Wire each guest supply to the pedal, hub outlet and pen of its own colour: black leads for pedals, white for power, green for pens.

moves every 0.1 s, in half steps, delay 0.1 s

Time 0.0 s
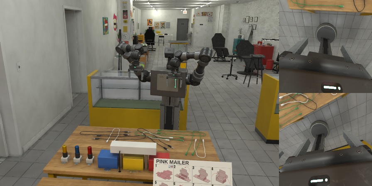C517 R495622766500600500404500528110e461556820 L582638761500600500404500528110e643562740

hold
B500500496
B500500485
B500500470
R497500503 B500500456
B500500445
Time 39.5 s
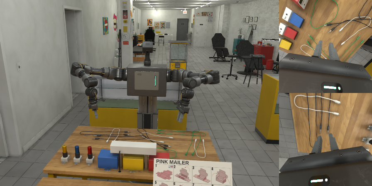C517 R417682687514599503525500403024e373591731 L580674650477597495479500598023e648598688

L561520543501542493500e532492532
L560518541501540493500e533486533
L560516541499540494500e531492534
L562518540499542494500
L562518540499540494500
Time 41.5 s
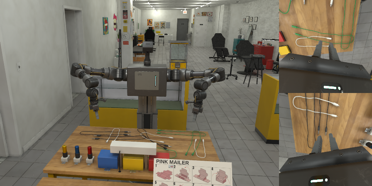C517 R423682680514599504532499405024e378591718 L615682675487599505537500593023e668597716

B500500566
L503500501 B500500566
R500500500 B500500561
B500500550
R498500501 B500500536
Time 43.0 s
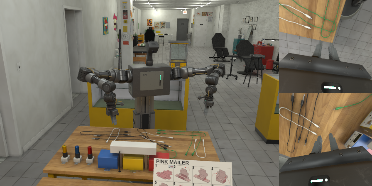C517 R456682657512599508557500418024e400591682 L643682706486599501509500600023e680597756

R502502499500496500500
R506504499500494500500
R511508500500488500500
R514512498502482499500e511510486
R519518498501476497500e516518482
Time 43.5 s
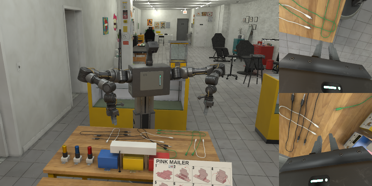C517 R457683656511599508560500420024e401592681 L642682706486599501509500600023e680597756

R523522496501472497500e522518477
R527524497501466497500
R529526496504462498500
R531528497504462498500
R531528495504460498500
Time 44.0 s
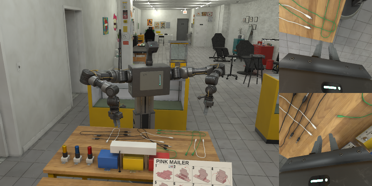C517 R463689655510599514581500441024e409595673 L642682706486599501509500600023e680597756

R531528495502460499500
R529528496502462499500
R530528498504462498500
R530528498504460498500
R531528495502460499500
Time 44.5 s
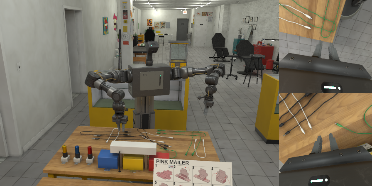C517 R471696654505598519596500472024e421598665 L642682706486599501509500600023e680597756

R530528493502462499500
R528528494504462498500
R529528496504462498500e552524479
R529528496503460501500e552524479
R529528496503460501500
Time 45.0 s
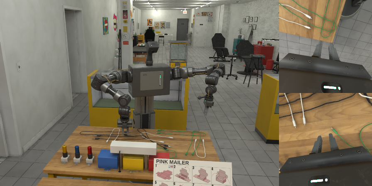C517 R478703653499597523600500506024e434603659 L642682706486599501509500600023e680596756

R530528493503460501500
R530528493503462501500
R526526495503464501500
R523524496502468499500
R520518495500474500500
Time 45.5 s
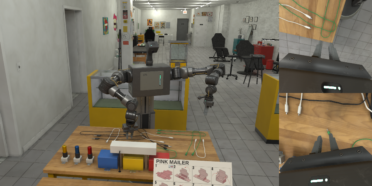C517 R485710651491597523593500536024e446606656 L643682706486599501509500600023e680597756

R516516497500478500500
R510510498501484502500
R506506499501490502500
hold
hold
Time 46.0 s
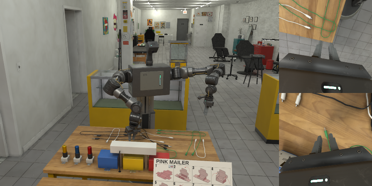C517 R488713651486596522586500551024e454608655 L642682705486599501509500600023e680597756

hold
hold
hold
R500508500503498501500
R500516500508498503500
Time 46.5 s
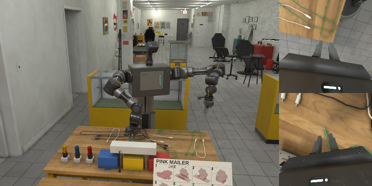C517 R488713651486596522586500552024e454608655 L642682706486599501509500600023e680597756

R499530498511498506500
R499540498515496509500
R499548498516496510500
R502548499515496509500
R500542500510498507500
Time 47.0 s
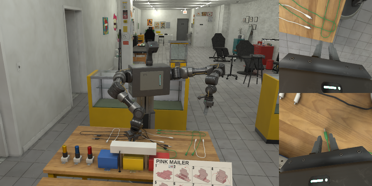C517 R488722650479592533584500554024e466618654 L642682705486599501509500600023e680597756

R498532501
R498522501
R499512498
R500506500
hold
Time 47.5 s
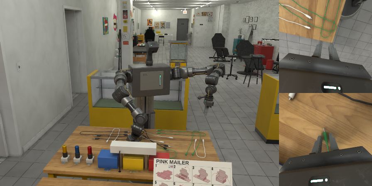C517 R488729650477591535584500555024e470623655 L642682706486599501509500600023e680597756

R500500500500500500476
hold
hold
hold
hold
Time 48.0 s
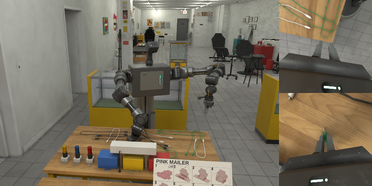C517 R488729650477591535584500555010e470623655 L642682706486599501509500600023e680597756

hold
R500492500
R498484501
R494470496497502499500
R485458491496504495500
R476444485490508493500
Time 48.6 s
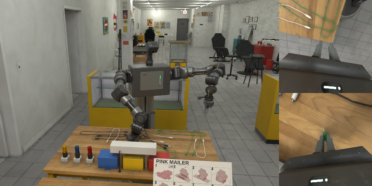C517 R487723649479592534584500554010e466618654 L643682705486599501509500600023e680597756

R465436481487510491500
R459436481482514489500
R452440487477518488500
R453446493475520487500
R453452497472520486500
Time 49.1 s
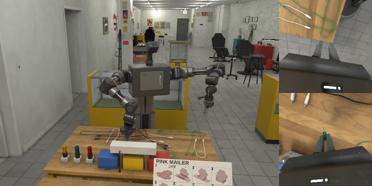C517 R478710646489597522590500544010e446607656 L642682705486599501509500600023e680597756

R454456501467522486500
R452456502466524487500
R451456503466524489500
R451458503467522491500
R451458503465522492500
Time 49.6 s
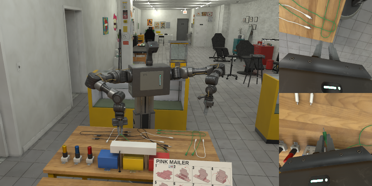C517 R465697646502600491597500524010e413599670 L642682706486599501509500600023e680597756

R451458498466522493500
R449460490467522495500e429506556
R447464480465522496500e440516551
R444472464466524498500
R442478449465524500500
